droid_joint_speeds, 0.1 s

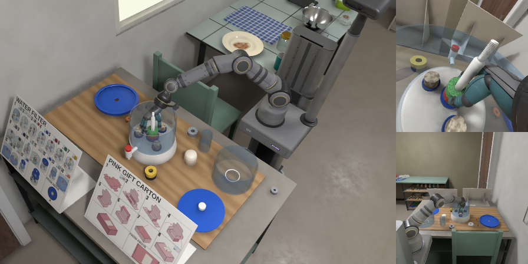R joints 57 48 19 72 23 32 -28, 544 -346 119, 17 29 -94, 86 -50 0, 45, tips 13 9 105, 20 66 105, 5 66 106. Torso joints 490. Base. Camera 1317 350 1317, -57 -34 -75, -61 78 11

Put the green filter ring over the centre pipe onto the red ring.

[-0.03, -0.09, -0.04, -0.03, -0.02, 0.10, 0.08, 0.41, 0.000, -0.011, 0.000, 0.000, 0.000, 0.000, 0.000, 0.000, 0.000, 0.000, 0.000, 0.000, 0.00]
